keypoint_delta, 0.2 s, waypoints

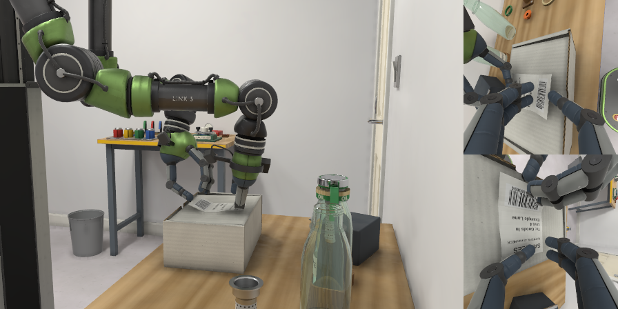R 17 241 957, -10 73 68, 9 -67 74, 16, tips 0 -17 146, 12 15 147, -12 16 146. L -78 235 970, 40 76 -51, -83 54 16, 22, tips 0 20 145, 12 -19 147, -12 -19 147. Base. Camera 362, 0 16 99, 100 0 0

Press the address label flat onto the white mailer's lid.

R499506499496521477502479524t500469504i500500500m500500500 L497498501496503501503499499t500500500i500500500m500500500 B500500500
